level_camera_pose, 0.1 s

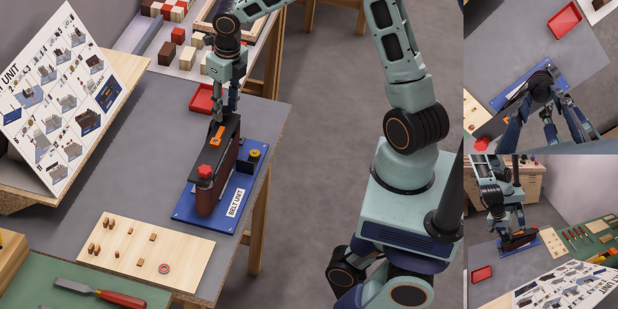R 25 1232 1400, 0 100 0, 64 0 77, 47. Base. Camera 1400, 2 71 71, 100 -3 0
R506808600500600500564500577047 B500500500

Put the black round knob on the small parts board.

R506808600500600500594500535047
